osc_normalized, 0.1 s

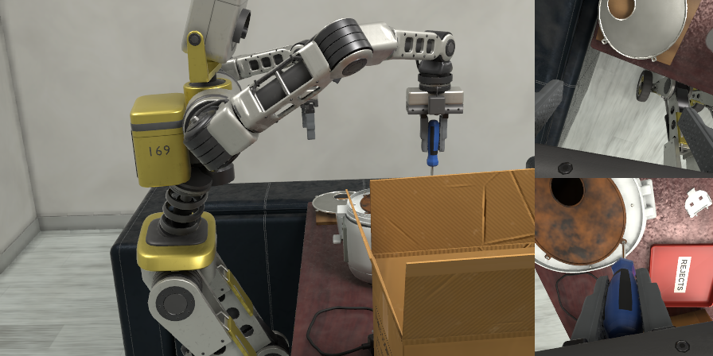R 502 -89 320, -3 -1 -100, 99 -13 -3, 24. L 287 391 241, 0 0 -100, 0 -100 0, 110. Base. Camera 97 -1621 817, 3 94 -33, 100 -6 -7

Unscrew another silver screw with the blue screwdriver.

[0.001, 0.002, 0.000, 0.013, -0.006, 0.088, 1.00, 0.000, 0.000, 0.000, 0.000, 0.000, 0.000, -1.00, 0.000, 0.000, 0.000]
